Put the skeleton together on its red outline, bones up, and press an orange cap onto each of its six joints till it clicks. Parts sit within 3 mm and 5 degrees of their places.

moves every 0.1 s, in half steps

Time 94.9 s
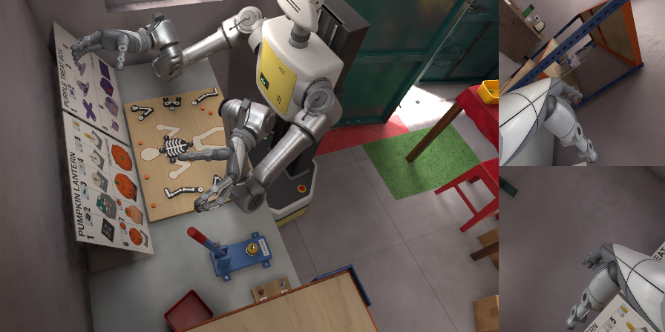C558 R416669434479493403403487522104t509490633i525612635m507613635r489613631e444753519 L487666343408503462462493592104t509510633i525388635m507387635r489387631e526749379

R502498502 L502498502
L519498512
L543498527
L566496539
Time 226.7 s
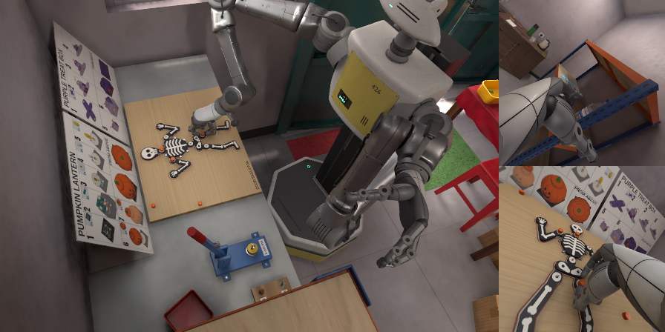C558 R484769449496600499400496492009t517533622i518569624m507547577r489544569e498672525 L568634306408503461461493592104t509510633i525388635m507387635r489387631e581713339

R502486500m500500502r500499503
R502482502496500500500m500500502
R501484506490500499500
R503488508486500499500
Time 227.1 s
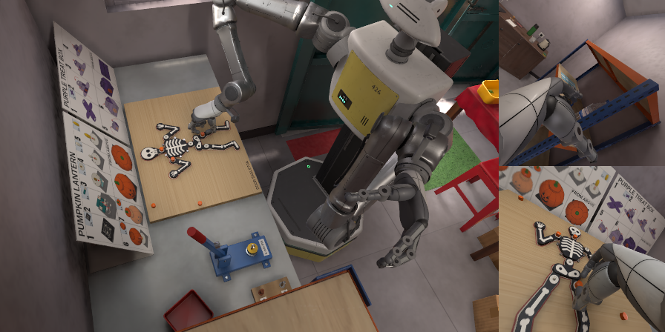C558 R484766450496600495400496492009t517532622i518569624m507547579r489543571e499670528 L568634306408503461461493592104t509510633i525388635m507387635r489387631e581713339

R503490508486500499500m500500501
hold
R502496500496498500500
hold
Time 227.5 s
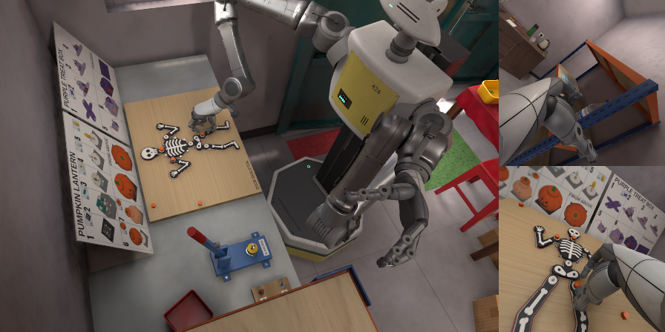C558 R484765450497599489400496491009t517532622i518569624m507547580r489543571e500670533 L568634306408503461461493592104t509510633i525388635m507387635r489387631e581713339

hold
Rt500503500i500496499
Rt501504501i501494500
Rt501504500
Rt501505500i501495500
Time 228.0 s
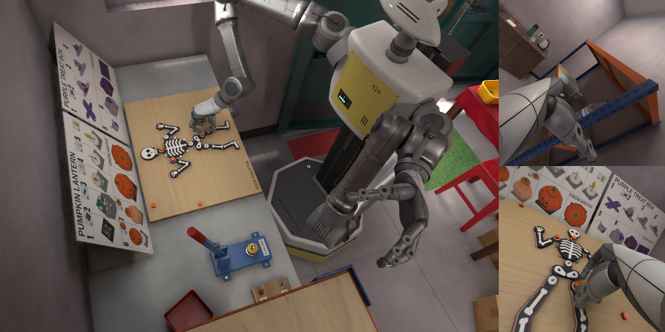C558 R484765450497599489400496491004t517536623i519565624m507547580r489543571e501670533 L568634307408503461461493592104t509510633i525388635m507387635r489387631e581713339

Rt501505500i500494500
Rt501505500
Rt501505500i500495500
Rt501505500i501495499
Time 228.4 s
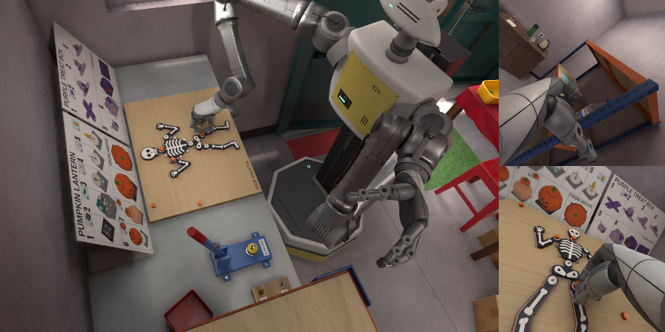C558 R484765450497599489400496491000t518542622i519559624m507547580r489543571e501670533 L568634306408503461461493592104t509510633i525388635m507387635r489387631e581713339

R502502500t500502500i500498499e497498492
R502508500t500503499i501496498m500500499
R502512500t500503499m500500497r500501497
R502516500t500506498i501493497r500500497
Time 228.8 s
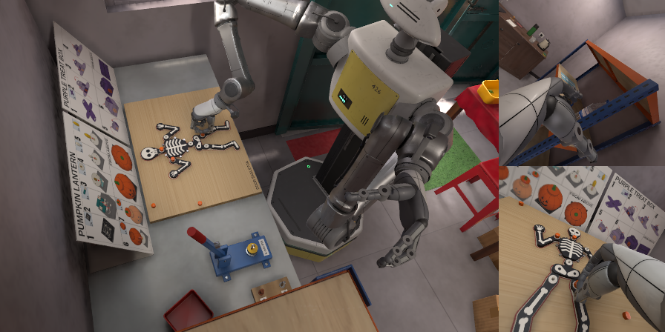C558 R484767450497599489400496492000t519544622i520557623m507547579r489543571e500671533 L568634306408503461461493592104t509510633i525388635m507387635r489387631e581713339

R504520500t500504499i500496499m500500496r500500497
R504530500t501507498i501494498m500500497r500500497
R502534502i501493498m500500497r500500497
R504534502t500507498m500500497r500500497
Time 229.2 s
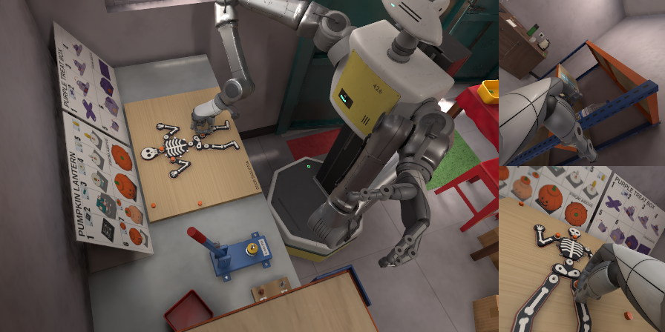C558 R484768450496599488400495492000t519544620i520556621m507547575r489544566e500672532 L569634307408502461461493592104t509510633i525388635m507387635r489387631e581713339

Rt501507499m500500497r500501497
R504534502t500508499m500500497r500501497
Rt501508499m500500497r500501497
hold
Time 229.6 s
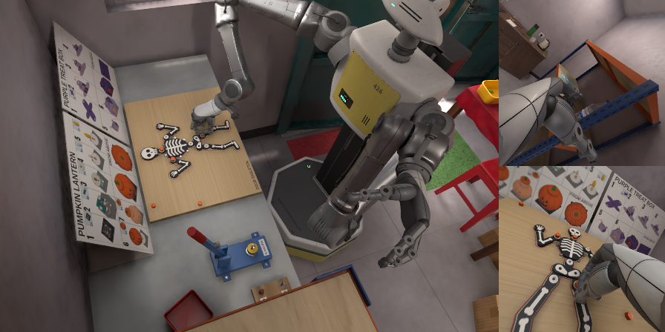C558 R484768450496599488400495492000t519543620i520555621m507547571r489545563e500673532 L569634306408503461461493592104t509510633i525388635m507387635r489387631e581714339

Rt501508499m500501498r500501498
hold
hold
R504512502t500506500i500496500r500501500
R504492504t499499502i499504502m500499503r500499504e500486496
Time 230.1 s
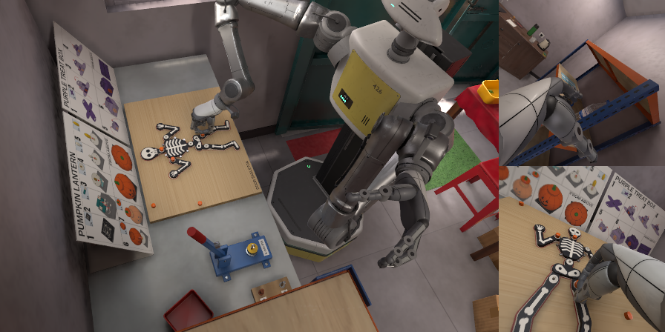C558 R484767450497599489400496492000t519544621i520555622m507548569r489546561e500672533 L568634306408503461461493592104t509510633i525388635m507387635r489387631e581714339

R502480516t498490501i498512502m500499508r501497507
R502468536504500502500t498487501i498515502m500499506r500497508
R503470569508502503500r500499506
R498478596510502501500m500500502r500500504
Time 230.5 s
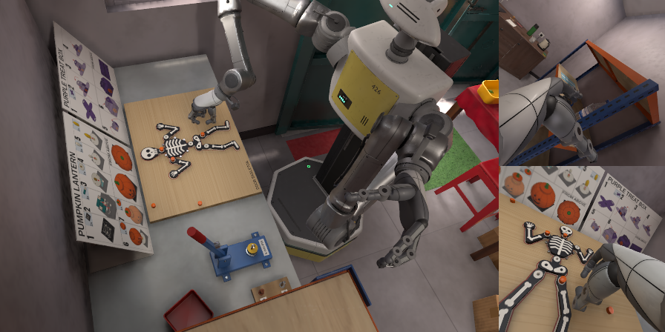C558 R484763458496600492400495492009t517532622i518569624m507547575r489543569e504667540 L568634306408503461461493592104t509510633i525388635m507387635r489387631e581713339

R495492608510500499500m500500505
R495502606508500501500e553478572
R495510584508500501500e539488548
R498514556506500501500e525498533
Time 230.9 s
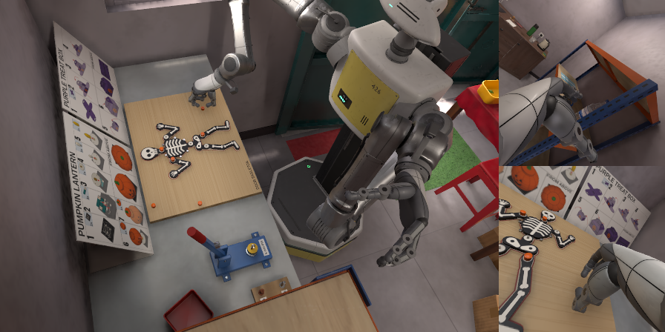C558 R482763481496600498400496492012t516531622i518571624m507547580r489543571e515663556 L568634307408503461461493592104t509510633i525388635m507387635r489387631e581713339

R501512532e511502511
R501506514502500500500e502500502
R502500504
hold
hold
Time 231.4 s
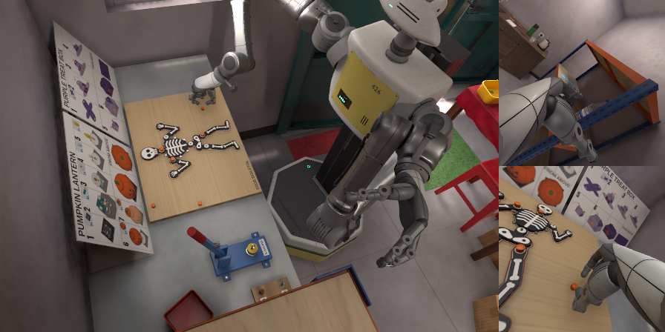C558 R482765484496600500400496492012t516531622i518571624m507547580r489543571e517663558 L568634307408503461461493592104t509510633i525388635m507387635r489387631e581713339

hold
hold
R502504498
R502512498
R502518500
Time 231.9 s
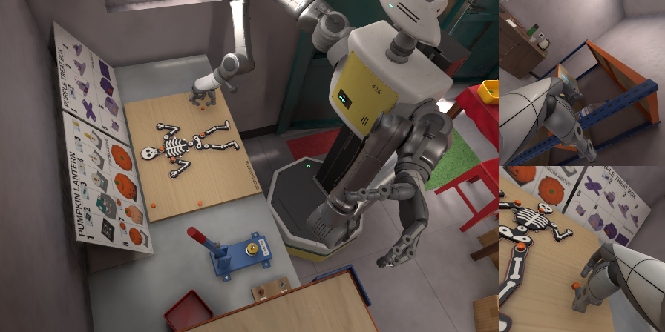C558 R482766484496600500400496492012t516531622i518571624m507547580r489543571e516664558 L568634307408503461461493592104t509510633i525388635m507387635r489387631e581713339

R502520500
R504520498
R504518498
R502514500
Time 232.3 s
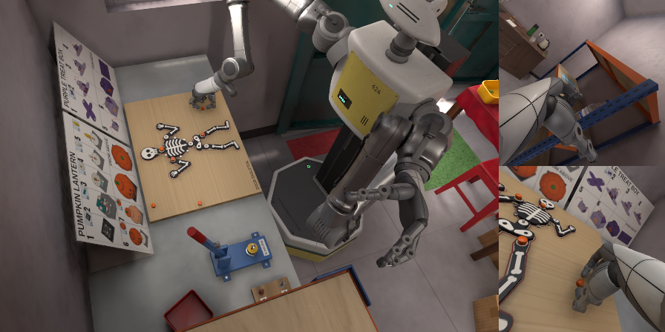C558 R482771484496600500400496492012t516531622i518571624m507547580r489543571e514666556 L568634307408503461461493592104t509510633i525388635m507387635r489387631e581713339

R502512500
hold
hold
Rt500503501i500496500
Rt501504501i501495500
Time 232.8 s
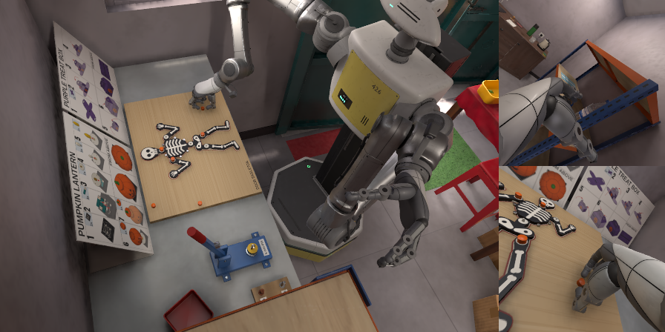C558 R482772484496600499400495492012t516531622i518571624m507547580r489543571e514667556 L568634307408503461461493592104t509510633i525388635m507387635r489387631e581713339

hold
Rt501505500i501495500
Ri500495500
Rt501505500i500495500
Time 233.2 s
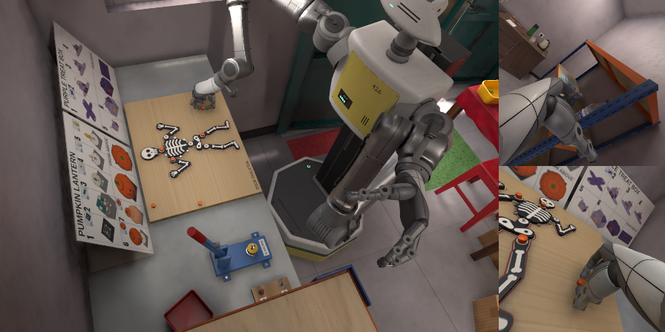C558 R482772484496600499400496492005t517534622i519565624m507547580r489543571e514667556 L568634307408503461461493592104t509510633i525388635m507387635r489387631e581713339

Rt500504500i500495500
Rt500499500i500500501
Rt500502499i500497499m500500499
Rt500505498i501494497m500500497r500501498
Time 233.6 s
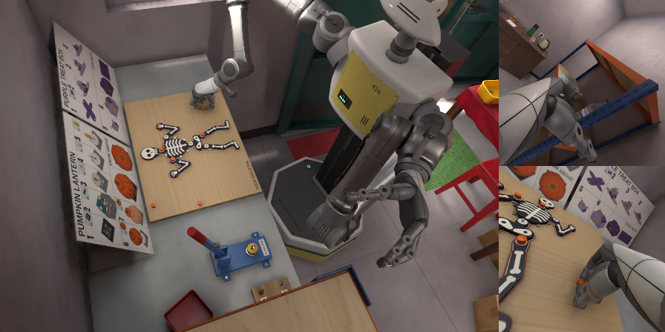C558 R482772484495600499400495492004t517535622i519564624m507547580r489543571e514667556 L568634307408503461461493592104t509510633i525388635m507387635r489387631e581713339

Rt500508498i501493497m500500496r500500497
Rt500507498r500500497
Rt500506499m500500497r500500497
Rt500506499m500500497r500500497
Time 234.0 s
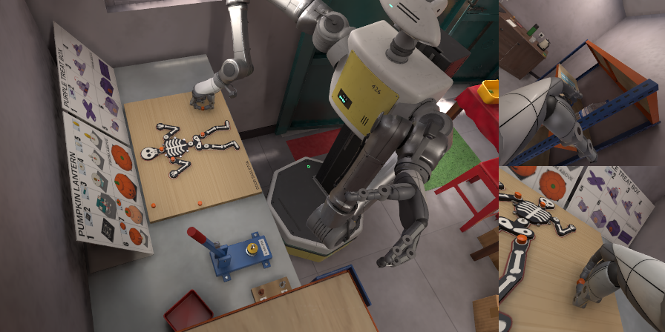C558 R482772484495600499400495492002t518537621i519563623m507547576r489543567e514667556 L568634307408503461461493592104t509510633i525388635m507387635r489387631e581713339

Rt500506499m500500497r500500497
Rt500506498i501493497m500500497r500501497
Rt500506498m500500497r500501497
R504500500
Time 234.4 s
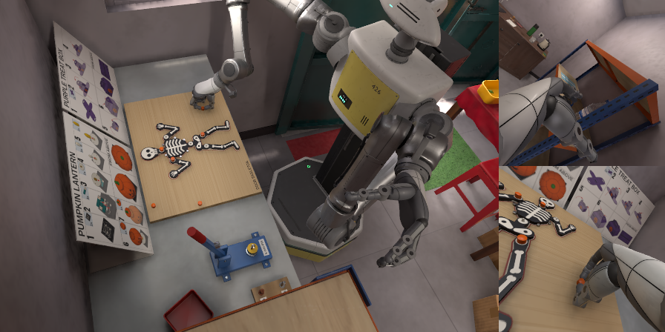C558 R482772484495600499400495492001t518537621i519563623m507547573r489544564e514667556 L568634307408503461461493592104t509510633i525388635m507387635r489387631e581713339

R504492500t500506499i501493498m500500497r500501498
R504482500
R504472500
R503470494t500506498i501493497m500501498r499501499
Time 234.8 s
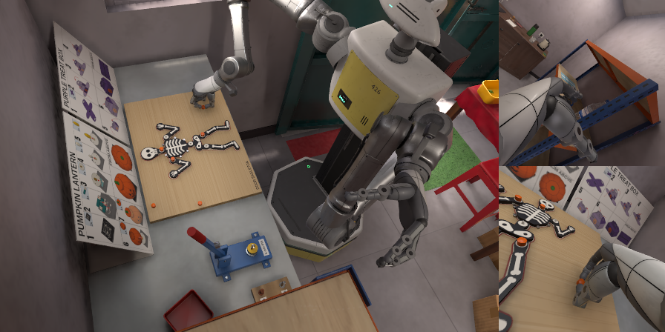C558 R482769484496600500400496492002t517537622i519563623m507547569r489545562e515666557 L568634307408503461461493592104t509510633i525388635m507387635r489387631e581713339

R500472484
R494476463
R490480441e463498448
R486484420e449496426
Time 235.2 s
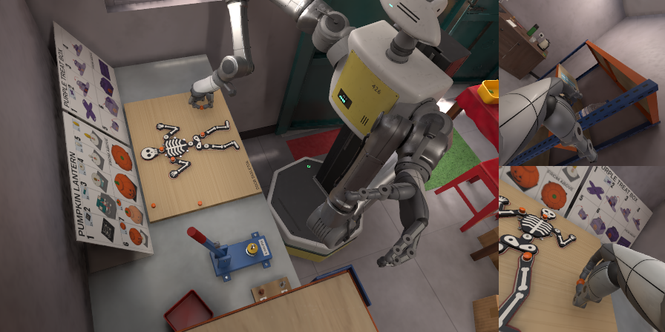C558 R481764477496600499400496492002t517537622i519563623m507548568r488546561e512664552 L568634307408503461461493592104t509510633i525388635m507387635r489387631e581713339

R484488406e445502412
R482492400
R482496400
R484498404
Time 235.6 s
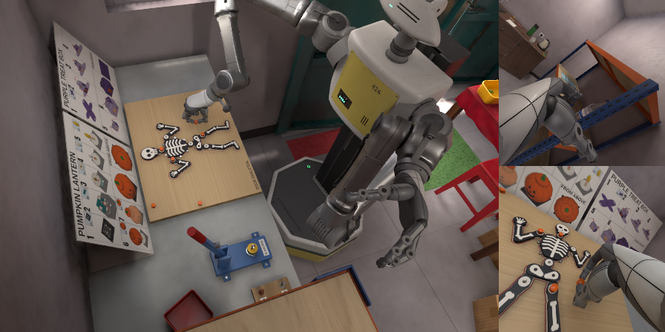C558 R477763456496600500400496492002t517537622i519563623m507548568r488546561e501665534 L568634306408503461461493592104t509510633i525388635m507387635r489387631e581713339

R487502414
R489504430e476506423
R493504451e484504442
R497502470e491510467
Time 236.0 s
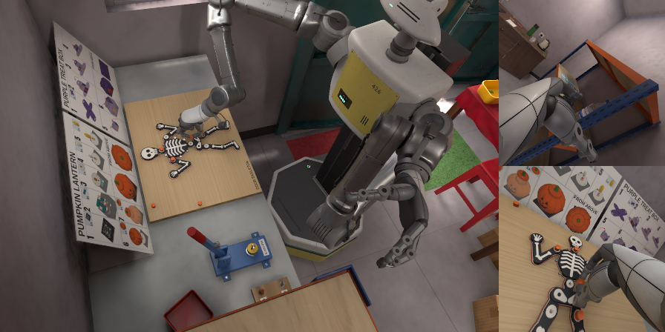C558 R474764441496600500400496492002t517537622i519563623m507548568r488546561e496667519 L568634306408503461461493592104t509510633i525388635m507387635r489387631e581713339

R499500486e496508481
R500498496e499506490
hold
R502500500
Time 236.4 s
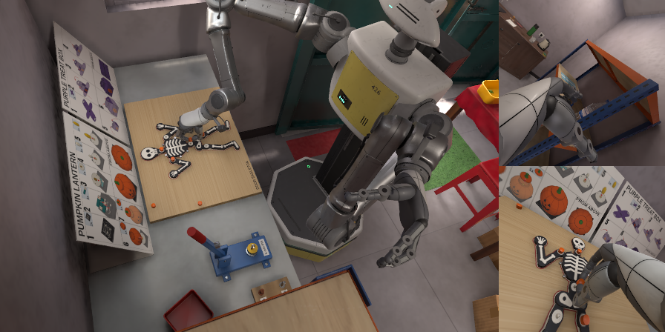C558 R474765439496600500400496492002t517537622i519563623m507548568r488546561e496668517 L568634306408503461461493592104t509510633i525388635m507387635r489387631e580713339

hold
R502498500
Rt500506498m500501500r500501499
Rt500506498
Rt500506498
Rt500506498
R502500500t500506498
R502504500t500506498
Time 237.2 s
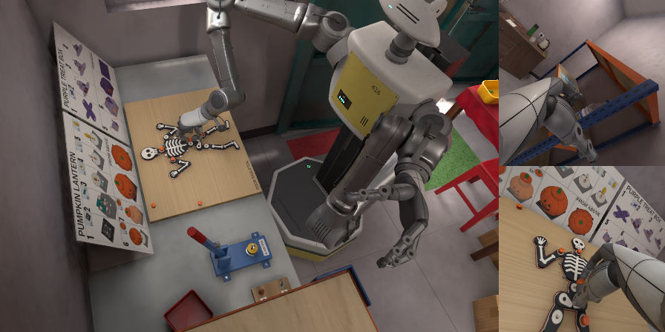C558 R473765439496600500400496492002t517537622i519563623m507549568r488547560e496668517 L568634306408503461461493592104t509510633i525388635m507387635r489387631e580713339

R502510500t500506498
R502512502t500506498
R502512502t500506498
R502510502t500506498
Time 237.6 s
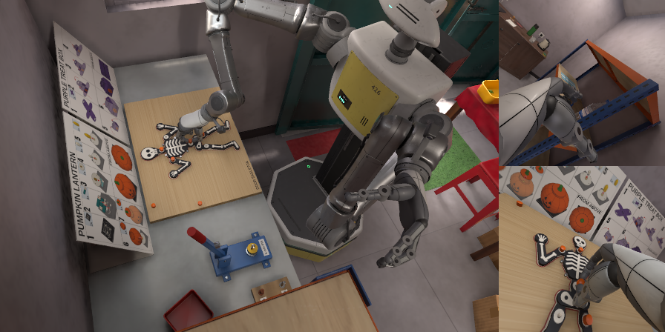C558 R473767439496600500400496492002t517537622i519563623m507549568r488547560e496670517 L568634306408503461461493592104t509510633i525388635m507387635r489387631e580713339

R502508500t500506498
R502506500t500506498
R502504500t500506498
R502502500t500506498
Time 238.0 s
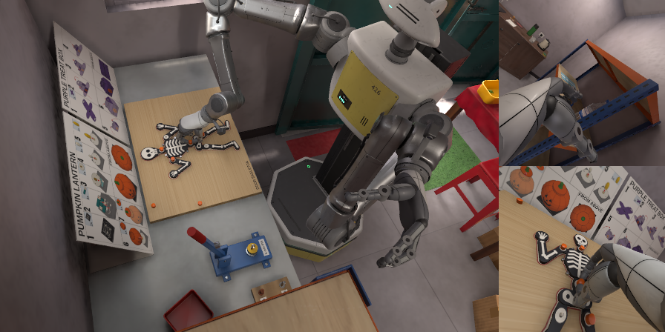C558 R473769439496600500400496492002t517537622i519563623m507549568r488547560e495671517 L568634306408503461461493592104t509510633i525388635m507387635r489387631e580713339

R502502500t500506498
Rt500506498
Rt500506498
Rt500506498
Rt500506498
Rt500506498
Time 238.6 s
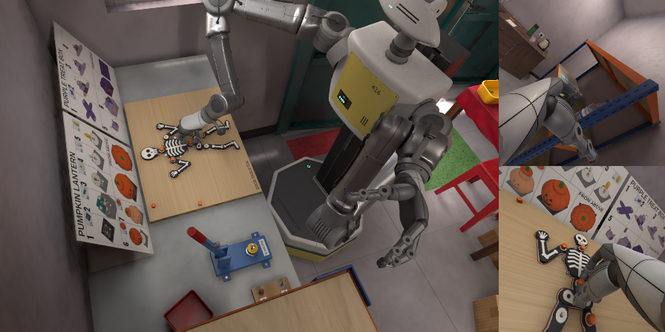C558 R473769439496600500400496492002t517537622i519563623m507549568r488547560e495671516 L568634306408503461461493592104t509510633i525388635m507387635r489387631e580713339

Rt500506498
Rt500506498
Rt500506498
Rt500503499i501496498
Rt500500501i500499500
Rt500499500i500501500
hold
Rt500499499i500501499
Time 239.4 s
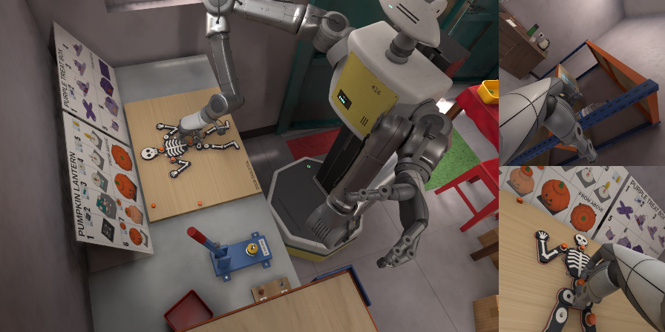C558 R473769439496600500400496492005t517535622i519564623m507549568r488547560e495671516 L568634306408503461461493592104t509510633i525388635m507387635r489387631e580713339

Ri500501500
Rt499496500i499504500
Rt499497500
Ri500504500m500499503r500499503
Rt500500501i500502500m500498507r501497506
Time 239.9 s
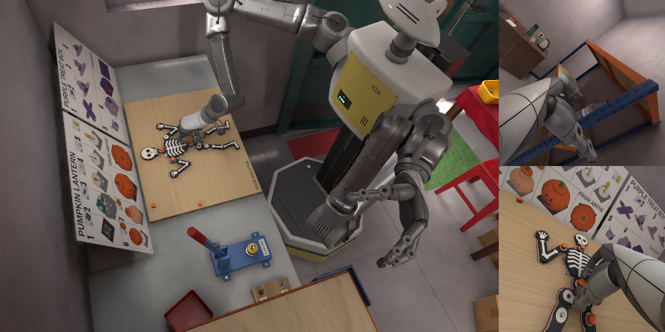C558 R473769439496600500400496492010t517532622i518569623m507548569r489546561e495671516 L568634306408503461461493592104t509510633i525388635m507387635r489387631e580713339

R502492500m500498508r501497507
R502484500m499499508r500498507
R504480500496500502500m499500506r500499505
R504482504488500501500r500500504
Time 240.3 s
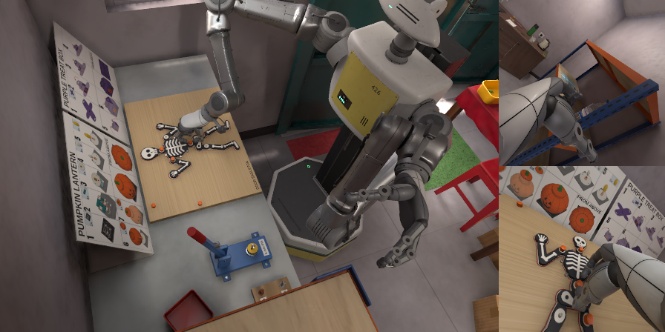C558 R474767439496600499400495492009t517532623i518569623m507546578r489543569e496670518 L568634306408503461461493592104t509510633i525388635m507387635r489387631e580713339

R503488506486500499500m500501502
R504492504488500499500e504496521
R502494502492500499500
R502496500
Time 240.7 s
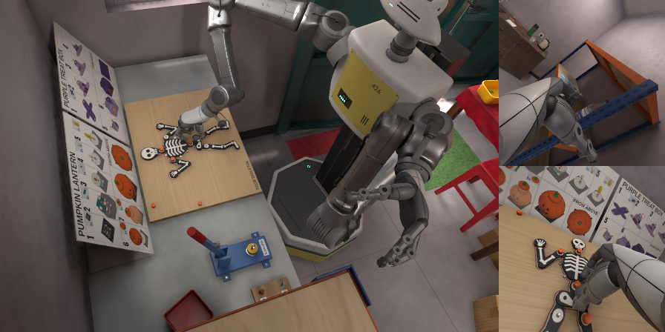C558 R474765440496599490400496492010t517532623i518570623m507547580r489544571e497670523 L568634307408503461461493592104t509510633i525388635m507387635r489387631e581713339

hold
hold
Rt501504499i500497500
Rt501506499i500495500
Rt501506500
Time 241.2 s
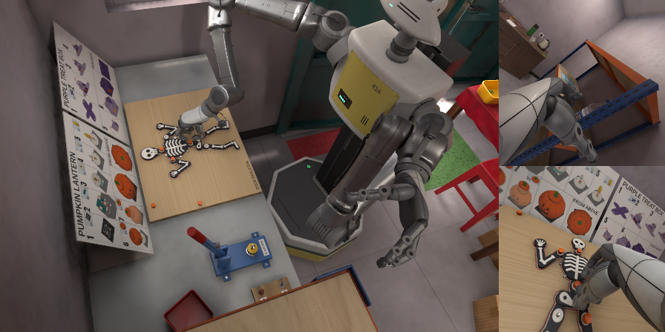C558 R474765440497599490400496492006t517535622i518567624m507547580r489544571e497670523 L568634306408503461461493592104t509510633i525388635m507387635r489387631e581713339

Rt501504500i501495500
Rt501504500i501495500
Rt501505500i501495500
Ri500495500
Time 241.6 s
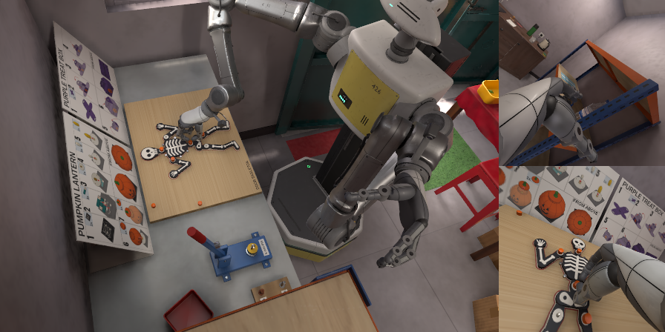C558 R474765440496599490400496492000t518541622i519562624m507547580r489544571e497670523 L568634306408503461461493592104t509510633i525388635m507387635r489387631e581713339

Rt501504500i500495500
Rt500504500i500495500
Rt500502500i500498499
R502500500t500505498i501495497m500500498r500500498
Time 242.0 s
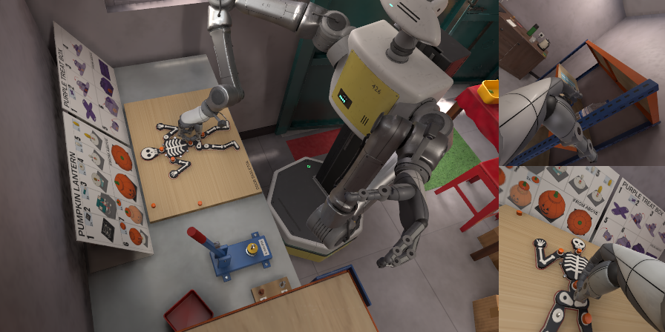C558 R474765440496599490400496492000t519544623i519558624m507547580r489544571e497670523 L568634306408503461461493592104t509510633i525388635m507387635r489387631e581713339

R502506500t501504499i501496498m500500496r500500497
R502512500r500500497
R502516500m500500497r500500497
R504522500m500500497r500501497
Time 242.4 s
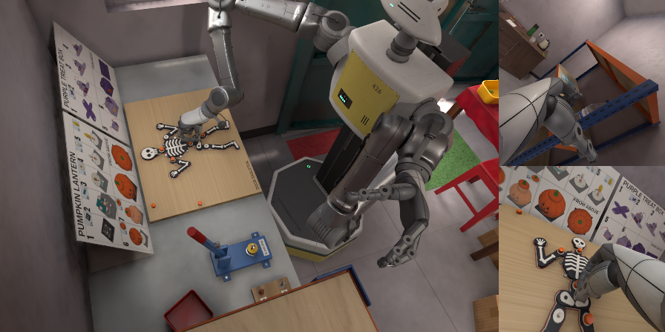C558 R473767440496599490400495492000t519545622i520557623m507547576r489544568e497671523 L568634307408503461461493592104t509510633i525388635m507387635r489387631e581713339

R504530500t501506498i501494498
R504534502t501508497i501492497m500500497r500501497
R502536502500500498500t501508498m500500497r500501497
Rt501508498m500500497
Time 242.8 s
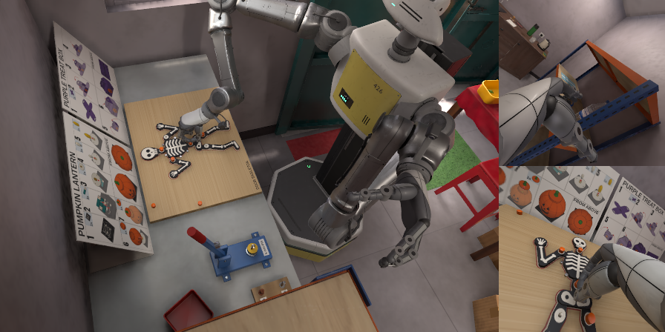C558 R474768439495599488400494492000t519545620i520556621m507547572r489545563e497673523 L569634307408502461461493592104t509510633i525388635m507387635r489387631e581714340

Rt501509499m500500497r500501497
hold
Rt501509499m500501498r500501498
hold
hold
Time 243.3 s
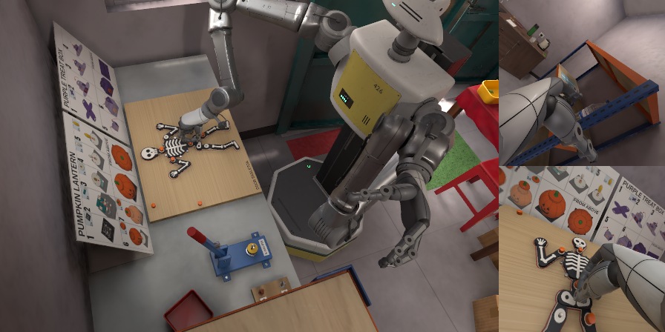C558 R474768439495599488400494492000t519544620i520556621m507548569r489546561e497673523 L569634306408503461461493592104t509510633i525388635m507387635r489387631e581714340

R504512502t501507499i501496500
R504492500t499499501i499503501m500500502r500498504e499484492
R505478490t498489502i498512502m500499508r500497508e498476484
R509464475502500500500t498486501i498514501m500499506r500499508e496480477
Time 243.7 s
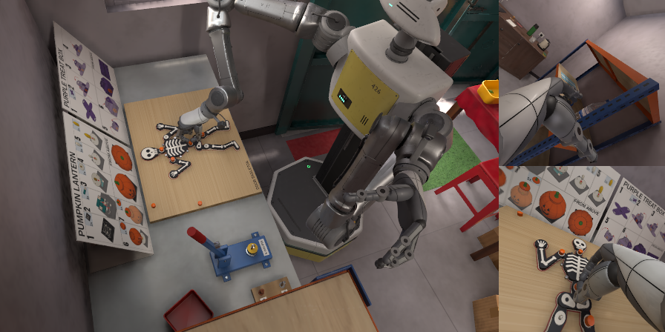C558 R473766439497599489400496492000t518542622i519560623m507548571r489544565e497670522 L568634306408503461461493592104t509510633i525388635m507387635r489387631e581713339

R517462450504500500500r500499506e491488453
R522466424m500500502r500499504e486490422
R522476402506500501500m500500505r500499502e483488398
R524484390506500501500e486496382
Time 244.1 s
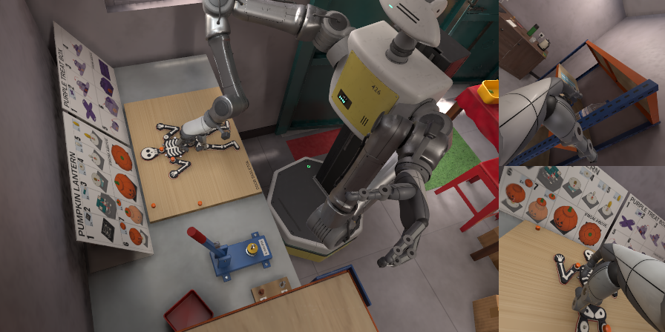C558 R478759421497600492400496492012t516531622i518571623m507547578r489543571e494667508 L568634306408503461461493592104t509510633i525388635m507387635r489387631e580713339

R526492386506500501500e495504373
R528496386506500503500e503510374
R526504388506500503500e511518374
R526510388504500502500e516524383
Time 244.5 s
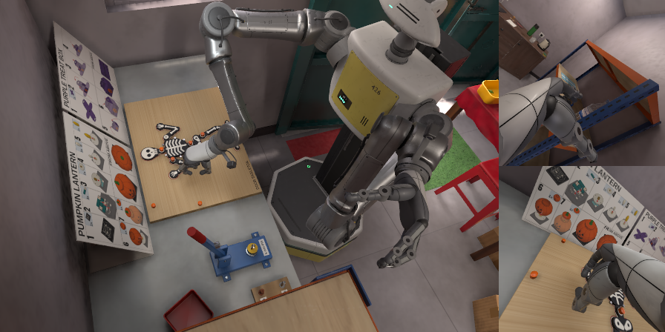C558 R483760397496600497400496492012t516531622i518571623m507547580r489543571e495668482 L568634306408503461461493592104t509510633i525388635m507387635r489387631e580713339

R525516400504500500500e521528396
R521518414504500500500e524530410
R515518437e521524432
R510516459
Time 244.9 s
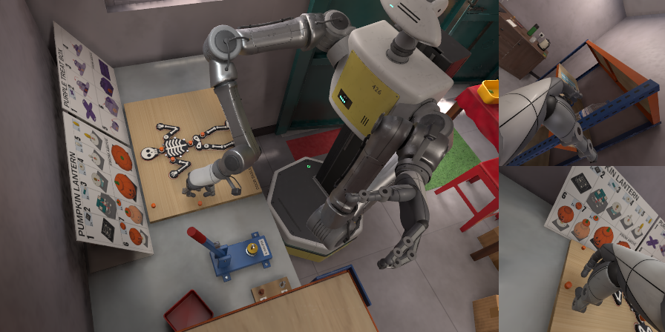C558 R487763381496600500400496492012t516531622i518571623m507547580r489543571e500673462 L568634306408503461461492592104t509510633i525388635m507387635r489387631e581713339

R506510479500500502500
R503504492
R500500498
hold
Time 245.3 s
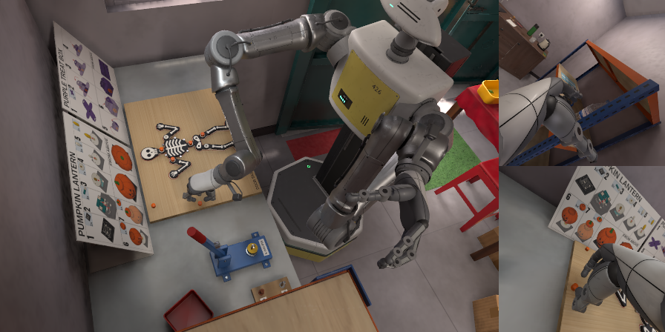C558 R487765377495600500400495492012t516531622i518571623m507547580r489543571e501675459 L568634306408503461461493592104t509510633i525388635m507387635r489387631e581713339

hold
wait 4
R499498506
hold
hold
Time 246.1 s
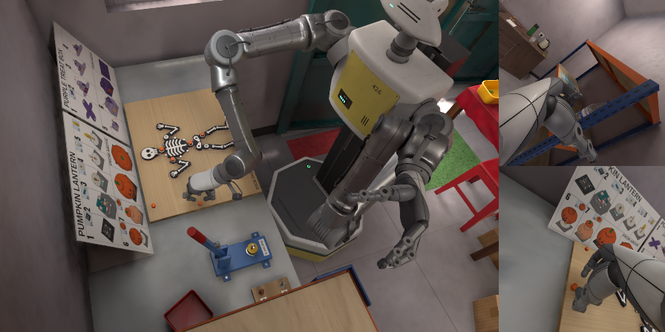C558 R487765378495600500400495492012t516531622i518571623m507547580r489543571e501675459 L568634306408503461461493592104t509510633i525388635m507387635r489387631e581713339

hold
R502506504
R502512504
R502518504
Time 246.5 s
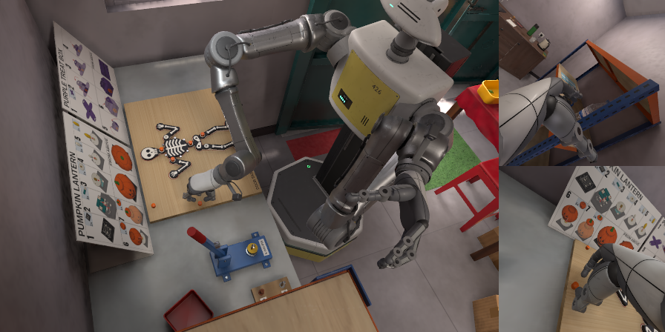C558 R487767378495600500400495492012t516531622i518571623m507547580r489543571e501676459 L568634306408503461461493592104t509510633i525388635m507387635r489387631e581713339

R502520502
R502520502500498498500
R500518502
R500516502498500500500
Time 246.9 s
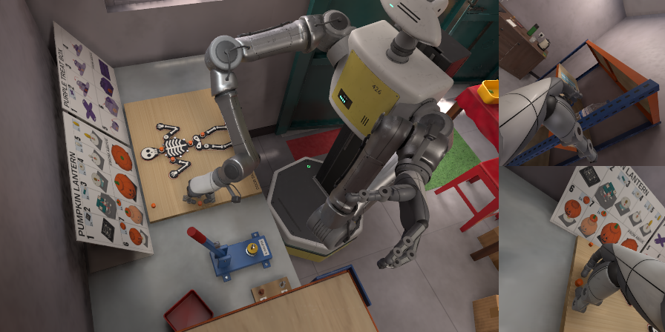C558 R487771378496600500400496491012t516531622i518571623m507547580r489543571e501679459 L568634306408503461461493592104t509510633i525388635m507387635r489387631e581713339

R502512502
hold
hold
Rt500500501i500499501
Rt500504501i500496501
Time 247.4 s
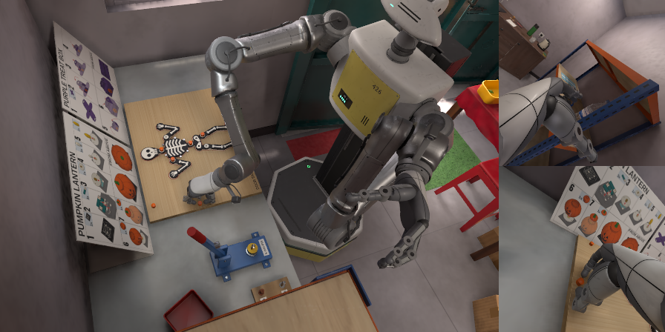C558 R487772378496600499400496492012t516531622i518571623m507547580r489543571e501681459 L569634306408503461461493592104t509510633i525388635m507387635r489387631e581713339

hold
Ri501495500
Rt501505500i501494500
Rt501505500
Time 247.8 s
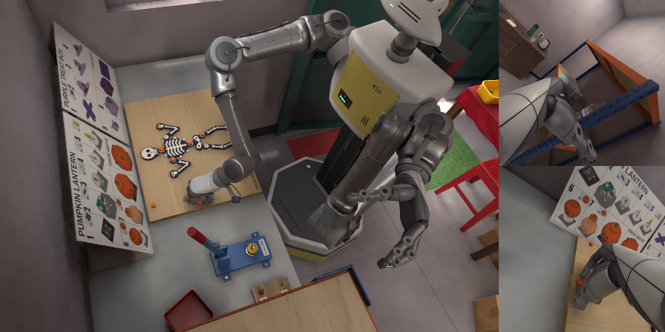C558 R487772378495600499400495492006t517535622i518568624m507547580r489543571e501681459 L568634306408503461461493592104t509510633i525388635m507387635r489387631e581713339

Rt501505500i501494500
Rt501505500
Rt501505500i501494500
Rt500502499i500497498
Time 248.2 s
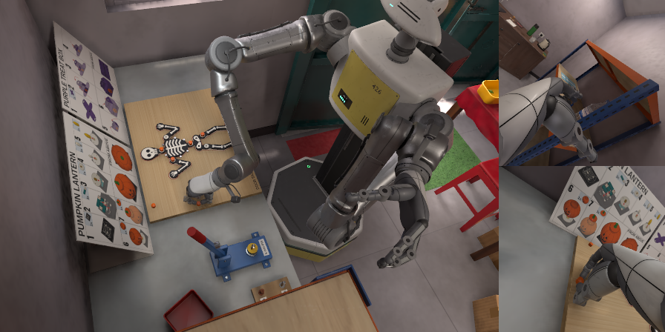C558 R487771378495600499400495492001t518540623i519567625m507547580r489543571e501681459 L568634306408503461461493592104t509510633i525388635m507387635r489387631e581713339

Rt500504498i500494497m500500498r500500498
Rt500506497i501491496m500500496r500500497
Rt500506498r500500497
Rt500506498m500500497r500500497
